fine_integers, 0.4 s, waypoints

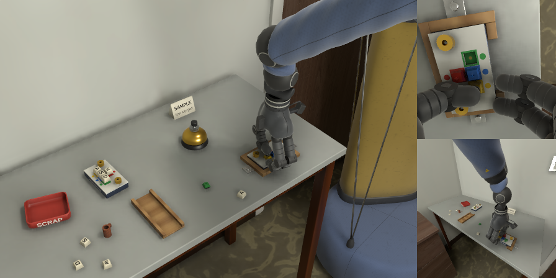R 314 -578 24, -2 -1 -100, 94 35 -2, 15, tips 0 -18 153, 15 19 161, -15 19 160. Camera 1293 -825 919, -77 7 -64, 9 100 0
31438,-57793,2352,-17893,-25674,344,1478,0,-1831,15261,1517,1939,16051,-1517,1854,15969

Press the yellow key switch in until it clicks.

31960,-57540,1048,-17936,-25763,96,2161,0,-2534,16774,1517,1951,16044,-1517,1811,15915
